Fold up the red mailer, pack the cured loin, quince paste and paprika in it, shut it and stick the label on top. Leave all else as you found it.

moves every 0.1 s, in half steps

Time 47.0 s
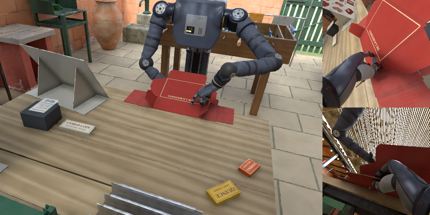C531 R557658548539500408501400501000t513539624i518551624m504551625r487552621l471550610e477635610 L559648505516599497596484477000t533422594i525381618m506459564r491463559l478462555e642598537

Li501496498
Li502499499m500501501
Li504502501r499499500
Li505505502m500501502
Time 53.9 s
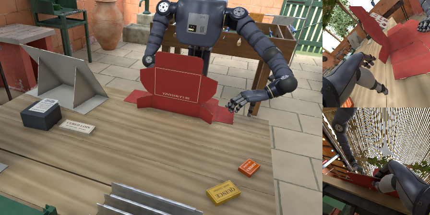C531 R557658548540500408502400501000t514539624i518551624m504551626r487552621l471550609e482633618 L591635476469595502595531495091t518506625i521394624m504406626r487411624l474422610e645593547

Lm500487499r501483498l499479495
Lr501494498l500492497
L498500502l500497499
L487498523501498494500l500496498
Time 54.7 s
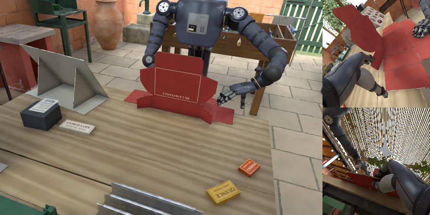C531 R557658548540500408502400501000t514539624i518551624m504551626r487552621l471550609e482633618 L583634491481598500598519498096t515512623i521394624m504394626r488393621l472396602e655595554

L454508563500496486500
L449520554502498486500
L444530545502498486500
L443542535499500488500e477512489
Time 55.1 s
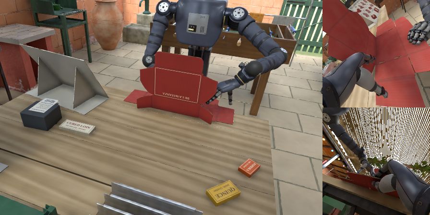C531 R557658548540500408502400501000t514539624i518551624m504551626r487552621l471550609e482633618 L572640503492600500600508500096t515512623i521394624m504394626r488393621l472396602e656596555

Rm501492496l502496499 L446552528499500488500e471516488
L455558521499500490500e467520490
L464560516499500490500
L479546507
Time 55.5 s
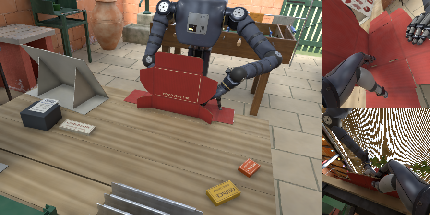C531 R557658548540500408502400501000t514539624i518551624m504551626r487552621l471550609e482633618 L563653507500600500600500500096t515512623i521394624m504394626r488393621l472396602e650600553

L494526503500500498500
L500516500
L500516500
hold
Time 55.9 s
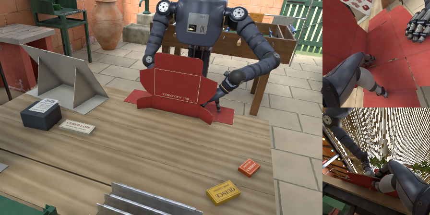C531 R557658548540500408502400501000t514539624i518551624m504551626r487552621l471550609e482633618 L563655507499600499600501500096t515512623i521394624m505394625r488393621l472396602e648602554

L502512500
Lm499499500
hold
hold
R500494500513500494500 Lm499499501
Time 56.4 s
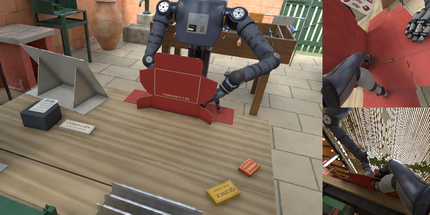C531 R557658548540500408502400501000t514539624i518551624m504551626r487552621l471550609e482633618 L563655507498600499600502500096t515512623i521394624m505394625r488393621l472396602e648602554

R498484498528500489500
R499480496534500488500
R499480496534500488500
R497478494534500486500 Lm498499501
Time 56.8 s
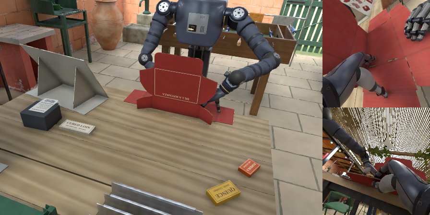C531 R557656548540516410496402481000t514538624i518550624m504551626r487552621l471550609e475631621 L563655507498600499600502500096t515512623i521394624m504394625r488393621l472396602e648602554

R497478492536500486500
R495478489536502486500 Lm498498501
R496480487534502486500
R496482487534500486500t503529487i502490496m500493496l503495498
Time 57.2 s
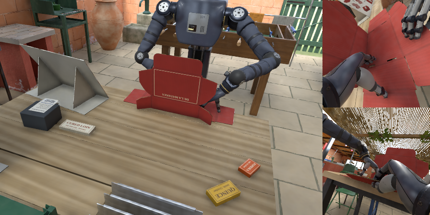C531 R557652546542538418487413453000t513536625i518548623m504550625r487552621l471550609e469630624 L563655507498600499600502500096t514512623i521394624m503394625r488393621l472396602e648602554

R494482485534500486500
R494482483534502486500t503530486i501493497e484490496
R494484481536502486500i499498499m501494497e485488488 Lm500499500
R494486481536502488500i499500499 Lt501501500
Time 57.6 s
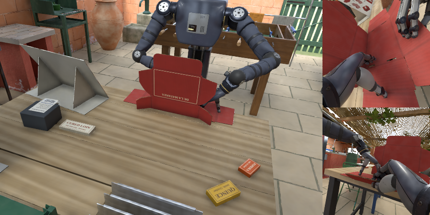C531 R556649544547554430479430432000t513536625i521548624m504550625r487552621l471550609e465628623 L563655507498600499600502500096t514512623i521394624m503393625r488393621l472396602e648602554

R492486481534502488500i499497499 Lt502501500
R493488479534502486500t504530486i499495498 Lm501499501
R493490479536502486500m500493496
R493492477536502488500e487472462
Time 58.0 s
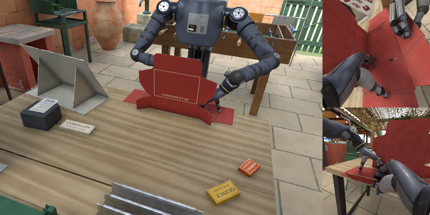C531 R555646541552566446474452416000t513537624i521549624m504550625r487552621l471550609e462624619 L563655507498600499600502500096t515513623i521394624m503393625r488393621l472396602e648602554

R491492477536502488500i500494497 Lm501500501
R491494477536502488500m501494497 Lt501500500
R491496477536502488500m501495497
R491498477536502488500i499496498
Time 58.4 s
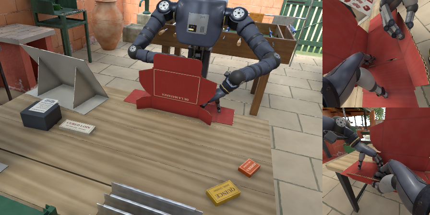C531 R554645538558573465472478407000t513537624i522549624m503551625r487552621l471550609e459618611 L563655507498600499600502501096t516513623i521394624m503393626r488393621l472396602e649602554

R491498475535502490500m501494497
R491500475537502491500e493460461 Lt500499500m501501500
R489502474538504489500i499494498e495458461
R489504474536504488500 Lm502501500
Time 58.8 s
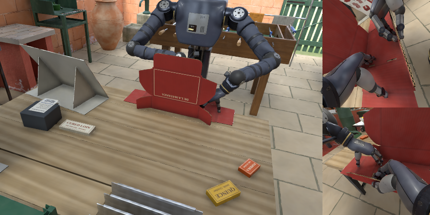C531 R553645534565575485471506404000t513537624i521550624m503551625r487552621l471550609e458609604 L563655507498600499600502501096t516513623i521394624m503393625r488393621l472396602e649602554

R489506476535502490500
R489508476537502491500i500493497
R489510476537504491500 Lm502502501
R489512476535504490500 Lt500498500
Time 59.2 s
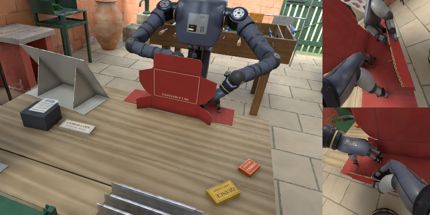C531 R552645531570571502473530408000t513537624i521549624m503551625r487552621l471550609e458603598 L563655507498600499600502501096t516512623i521394624m504393625r488393621l472396602e649602554

R489514476535502490500t505529487i499495498
R491516479537502491500e515480474 Lt499498500
R490516481537502492500 Lt499500500m502503501
R492518481537502492500 Lt500501500
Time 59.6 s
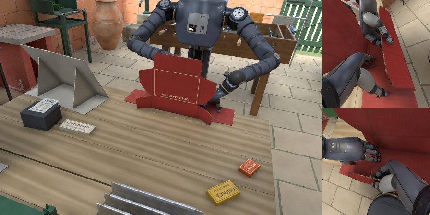C531 R551647527576561522477558422000t514537624i521550624m503551625r487552621l471549609e461599592 L563655507498600499600502501096t515510623i521394624m504393625r488393621l472396602e648602554

R492518483535502490500i500494497 L501510504
R495514489523502493500i500493497 Lt500500501
Lt500501500
R500500504491500507500i499494498 Lm502503502
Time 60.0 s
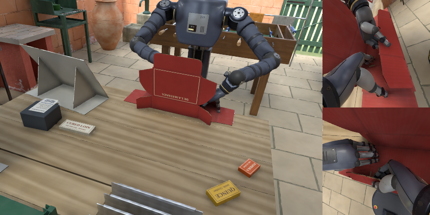C531 R550649525580551531480571432000t514538624i521550624m503551625r487552621l471549609e466600590 L563655507498600499600502501096t515511623i521394624m504393625r488393621l472396602e649602554

R503492512476500511500
R504490517468502512500
R504490519466502514500
R504492519466502514500i500492496e478498515
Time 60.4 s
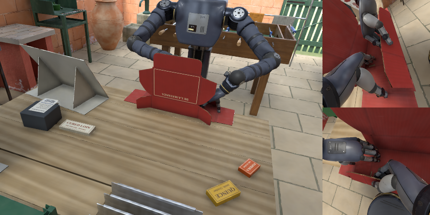C531 R551647527575563518475552419000t514538624i521551625m503551626r487552621l471549609e460600593 L563655507498600499600502501096t515512623i521394624m504393626r488393621l472396602e649602554

R504492519466502512500e482502516 Lm501503501
R506492519466500512500
R506494519466500512500i499494497l503495498
R505496521467502510500 Lm501504501
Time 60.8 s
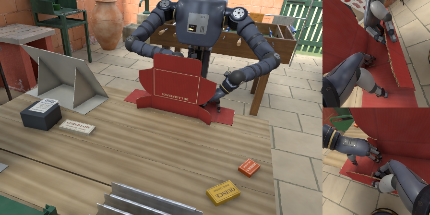C531 R552645530569572500472527408000t515538624i522551624m503551626r487552621l472549609e457602598 L563655507498600499600502501096t515512623i521394624m504393626r488393621l472396602e649602554

R505496521467502510500t503524490i499495498m501494497l502497499
R505498521466502512500t501510497i500498500m501497499r500499500l501499499
R505498521466502512500t500499500i501500500m500501500r500501500l500501500e503532525
R505500521467502510500t500498500i500501500m500502500r500502500e505532527
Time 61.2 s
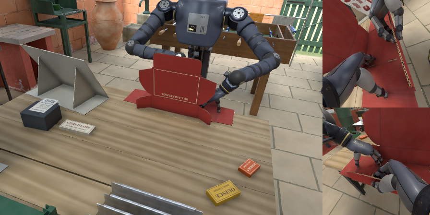C531 R553645534563575480470499404000t515537625i522552625m504552626r487552621l472550609e457609604 L563655507498600499600502501096t515512623i521394624m504393625r488393621l472396602e649602554

R506502519467502510500t500497499i500503499m499503499r500504500l499503500
R504502513479500507500t500497500i500504500m500504500r500505500l499504500
Rt500491500i500511501m500511500r500511500l499516500 Lm500504501
R500500498498500500500t500491500i499510501m501511500r500509500l500514500
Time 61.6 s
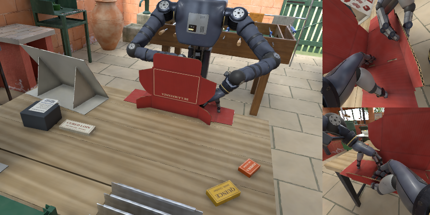C531 R553645537558574468471482406010t515532624i523557625m503557626r487558621l471556609e458614608 L563655507498600499600502501096t515512623i521394624m504393625r488393621l472396602e649602554

Rr501507500l501509500
Rt500499500i499503500l501504500 Lm500505501
Rl501502500
hold
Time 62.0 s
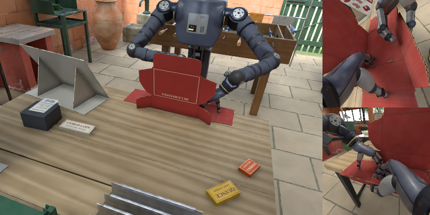C531 R553645537559574467471482406024t515526625i521564625m504565625r488565621l472567609e458614608 L562655507498600499600502500096t515512623i521394624m504393625r488393621l472396602e649602554

Rm500499500
Rt501502500
hold
Lm501505501
Rt501502499
R500498500t501499499i500504500m500504500r500504500l500504500
R495478509498500500500t501490499i500511500m500511500r500511500l500510500
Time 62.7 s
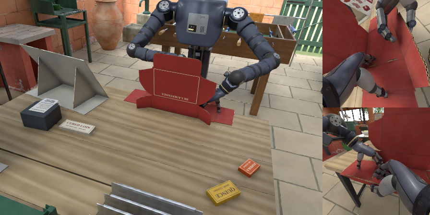C531 R553645537559574467471482406023t515527624i521565625m504565625r488566621l472568609e458614608 L562655507498600499600502500096t515512623i521394624m504393625r488393621l472396602e648602554

R489454521494500501500t500488500
R487444525492502501500t500491500e479486505
R487446525492500501500t499498500l500502500e480482502
R478464513497494510500t500497500i500506500m500506500r500506500l500506500
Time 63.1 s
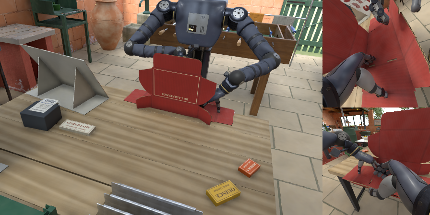C531 R550632542558573463471476407044t515516624i521575625m504575625r488576621l473577609e454611609 L562655507498600499600502500096t515512623i521394624m504393625r488393621l472396602e648602554

R468482500502486520500m500505500 L504508502m501505502
R461492493505482527500 L504488502502498496500
R461492493505482527500 L505462505502494496500
R463492493503482527500 L501442504500492498500m500501500
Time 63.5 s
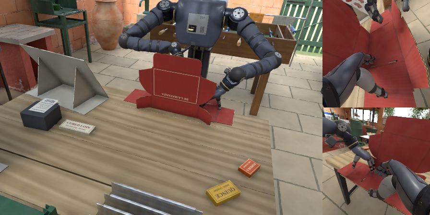C531 R541631541546584472488474404051t515514624i521580625m504580625r488581621l473583609e447600607 L563650508499600500600501504096t515512623i521394624m505398627r488393621l472396602e650601554

R462492495503484529500 L501440506500490498500t500495502i500503501m499501499r500504500l500502501
R460492495505484527500e475436489 L500450516500482498500t500492503i500502501m499497499r500505500l500503502
R460492495505482527500e477434491 L501462528500474500500t500488503i500503501m499499499
R461492493503482527500e480440496 L500468534500470500500t500497501
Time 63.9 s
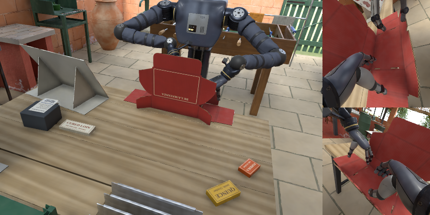C531 R532629540531593479506476403051t515514624i521580625m504580625r488581621l473583609e441587605 L563640512500600500598500519091t515503625i521397625m504397626r488398621l472398604e654597554

R462492495505484527500 L498470536500470500500t500496501i500503501m500502500
R462494495505484527500 L498470536500470500500t500494501i500504501m500503500
R463494493503482527500 L498468534500468500500t500491501i500504501
R461498493503482525500 L500468534500468500500
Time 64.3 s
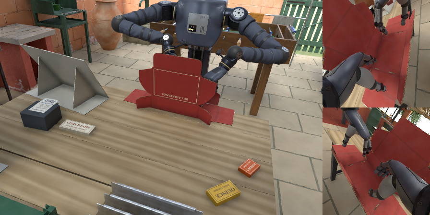C531 R523628539514598485523482405051t515514624i521580625m504580625r488581621l473583609e438576605 L563633520500600499591500542081t515497626i521402627m504399625r488398621l472399604e659595557

R457502493503482523500 L498470536502470500500t500510498i500497499m500499500
R451510490504478517500 L491474537502470500500t500512498m500499500
R445518489507476511500 L483480536502470498500
R439526486507474509500e483468522 L471492537502470498500
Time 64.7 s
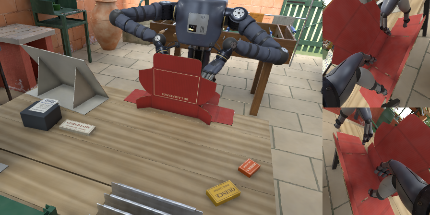C531 R511631537505599490541489409051t515514624i521580625m504580625r488581621l473583609e434568608 L560628528500600500579499562093t515507625i521399626m504399625r488398621l472399604e658596557

R437532484505474505500e488466517 L461504538502470498500
R435534484506474503500e490468513 L451512538502470496500
R435532484506472503500 L445518538502470496500
R439532484505472505500 L441520537502470496500
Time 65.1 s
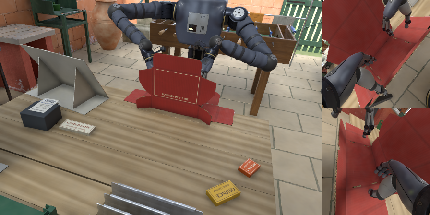C531 R497639534503600495559494420051t515514624i521580625m504580625r488581621l473583609e433561611 L550631536502600503562497578094t515508624i521399626m504399625r488398621l472399604e644604553

R447536485503474504500 L445520538504472497500e413536485
R459540489503474504500 L465512524502482498500e443518489
R471542492504472502500 L487504508
R482546496504470502500
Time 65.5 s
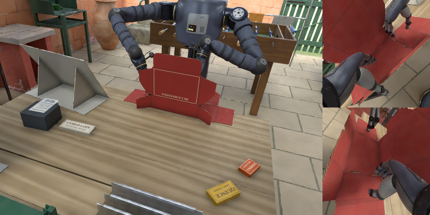C531 R489648532502600499574498433051t515514624i521580625m504580625r488581621l473583609e433566610 L543633541503600504553495585094t515508624i521399626m504399625r488398621l472399604e632609551

R488548497503472504500
R494536497502484502500
R498522500500494500500
R500514502
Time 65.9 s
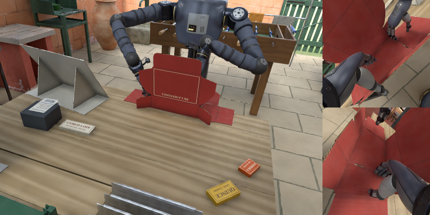C531 R487655531501600500581500442051t515514624i521580625m504580625r488581621l473583609e435574608 L543633541503600504553495585094t515508624i521399626m504399625r488398621l472399604e632609551

R502512502
R500512502
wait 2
Rt500500501m500501501
Rm500502501
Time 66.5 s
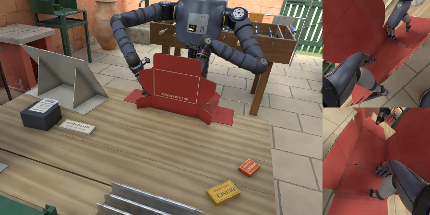C531 R487655531500600500581499441051t515513624i521580625m504579625r488581621l473583609e435574608 L543633541503600504553495585094t515508624i521399626m504399625r488398621l472399604e632609551

L499502496
hold
hold
R500512502500500500500t499500500
Rm500503500
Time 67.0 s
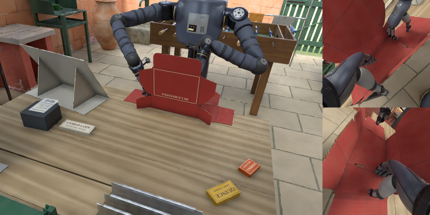C531 R487655531500600500581500441051t515513625i521580625m504579625r488581621l473583609e435574608 L543633540503600504553495585094t515508624i521399626m504399625r488398621l472399604e632609551

L498504498
L497526494504498499500
L496552487507498495500
L494562483509500495500
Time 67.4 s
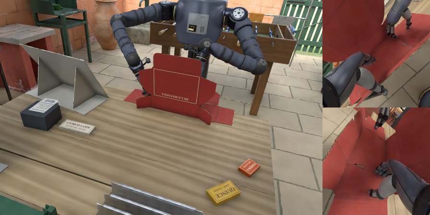C531 R488655531500600500581500441052t515513625i521580625m504581625r488581621l473583609e435574608 L543637540504600506552493585094t515508624i521399626m504399625r488398621l472399604e632611552

L493560479509500495500
L489554472509500495500
L488548468509498495500
L491536475506498497500
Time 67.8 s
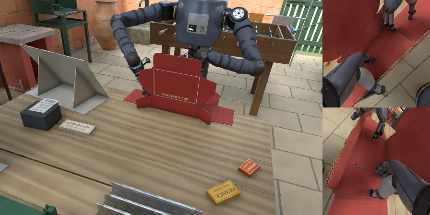C531 R488655531500600500581500441053t515513625i521580625m504581625r488581621l473583609e435574608 L541650534508599514551484584095t515509624i521399626m504399625r488398621l472399604e630613553

Rm500500501 L496522487502500498500t500498501
Ri499500501 L500516496t500497501
R498510504t499497500i499504501m500504501r500504500l500504500 L500516498
R489490511499506496500t499487499i499515500m500514500r500512500l500509499e485484520
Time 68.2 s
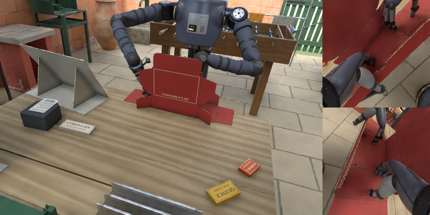C531 R487655532500600499581500441053t515513625i521581626m504582626r488582621l473584609e435574608 L540653533508599513551484584093t515507624i521399626m504401625r488398621l472399604e629613554

R477466519497512494500t500475498i500526498m500520500r500520500l500514496 Lt499498500
R464456530493516493500t501479499i500521498m500524499r500521500l500513495 Lm501496501
R455468541491516491500t501486499i501509499m500514499l500510496
R444482547491516491500i501502499m500506499 Lt500501499m501495501
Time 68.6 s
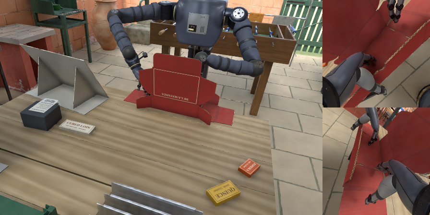C531 R482648537504600495575494434096t515490623i520605624m504605626r488603622l473596606e428569621 L540653532508599513551485584090t515506625i521399626m504402625r488398621l472399604e629614554

R439492551491516491500r500502500l499506497 Lm501494501
R437494553491514491500m500499500l499504498 Lt500501500
R437496553491514489500i500503499 Lm501493501
R437496553491516489500
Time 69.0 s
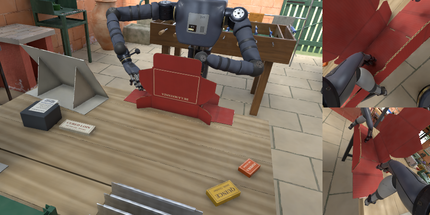C531 R467645550511598486565482426096t515488623i521602625m504607625r487607621l472604602e423571642 L540653532508599512551485585092t515508624i521399626m504401625r488398621l472399604e629614554

R439496551491516491500 Lm501492501
R460498531495510495500
R485502508
Lm501492500
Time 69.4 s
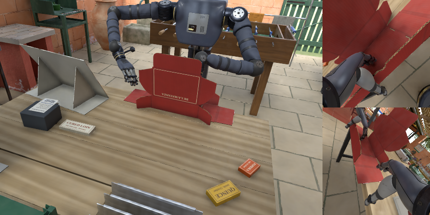C531 R459644557514597480558475422096t515488623i521605625m504607625r487607621l472605602e422571654 L540653533508599512551485585093t515507624i521399626m504401626r488398621l472399604e629614554

Lm501491500
hold
Lm500490500
hold
R499504496 Lm501489499
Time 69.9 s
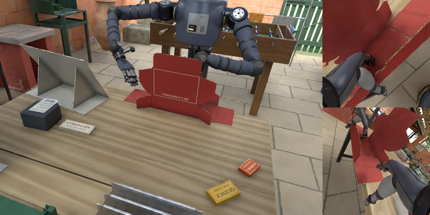C531 R459644557514597480558476422096t515488623i521605625m504607625r487607621l472605602e422571654 L540653533508599512551486585092t515507624i521399626m504401626r488398621l472399604e629614554

hold
hold
Lm501488499
L500514498
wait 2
Lm500487499
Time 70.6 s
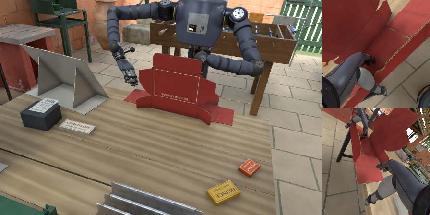C531 R459645557514597480558476422096t515488623i521605625m504607625r487607621l472605602e422571654 L540653533508599512551485585093t515507624i521399626m504400625r488398621l472399604e629614554

hold
hold
Lt500501500
hold
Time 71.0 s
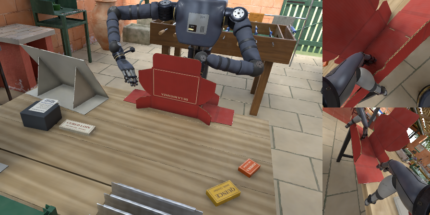C531 R459645557514597480558476422096t515488623i521605625m504607625r487607621l472605602e422571654 L540653533508599512551485585095t515508624i521399626m504399625r488398621l472399604e629614554

Lm501488500
Lt500499500
Lt500498500m501490500
Lm501491500
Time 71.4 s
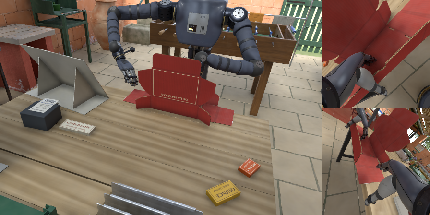C531 R459645557514597480558476422096t515488623i521605625m504607625r487607621l472605602e422571654 L540653533508599512551486585094t515507624i521399626m504397625r488398621l472399604e629614554

hold
hold
Lm501492500
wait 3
Lm500493499
hold
Lt499499500
Lt500497501
Lt500496501m501494500
hold
hold
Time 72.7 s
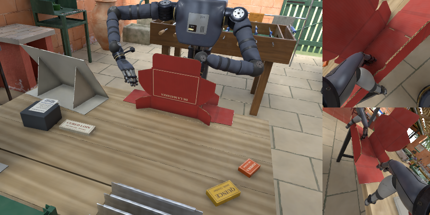C531 R459645557514597480558476422096t515488623i521605625m504607625r487607621l472605602e422571654 L540653532508599512551486585091t515504625i521399626m504397625r488398621l472399604e629614554

Lm501495501
hold
hold
Lm500496501
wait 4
Lm500496500
hold
hold
Rt509506502i500505498m500501500 Lm501497501
Rt540530500i502515493m500509499r500504499l500501500
Rt559560485i504529482m500524495r498515494l497504497
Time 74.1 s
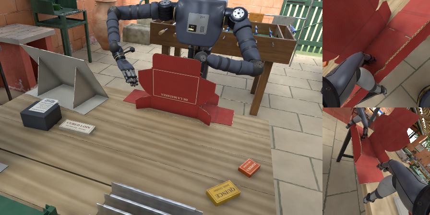C531 R459645557514597480558476422096t528495625i521609623m504609625r487608621l472605602e422571654 L540653532508599512551486585091t515504625i521399626m504398625r488398621l472399604e629614554

Rt549584465i505533475m500540482r497526486l494509493
Rt507588452i504524481r496530481l490517485
Rt484561464m501521484r497519486l491516485 Lm500497501
Rt479531482m501509491r498510491l493513487
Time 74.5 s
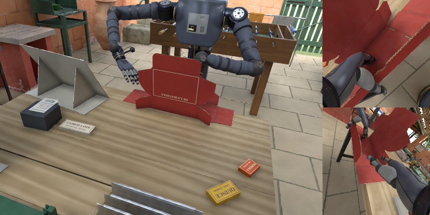C531 R459645557514597480558476422037t569592581i526640601m504648607r484639604l464617593e422571654 L540653532508599512551486585091t515504625i521399626m504398625r488398621l472399604e629614554

Rt489511493i500500499r499505494l497505494 Lm500498501
R499502496t493504498i500500499l498503496
R493512473502498500500i500502497l499502497e500502470
R483526440502494500500i500503496l499502497 Lt501499500
